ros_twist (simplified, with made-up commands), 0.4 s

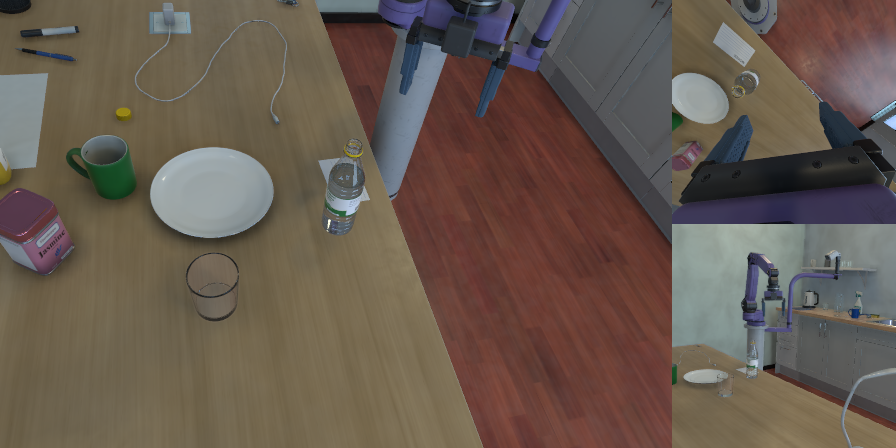R 428 71 363, 2 6 -100, 5 100 6, 94. Camera 994 56 742, -61 -10 -78, -32 94 13

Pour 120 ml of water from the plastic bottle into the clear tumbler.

twist: {linear: {x: 0.074, y: 0.097, z: -0.098}, angular: {x: 0.53, y: -0.34, z: -0.26}}
gripper: {position: 0.094}
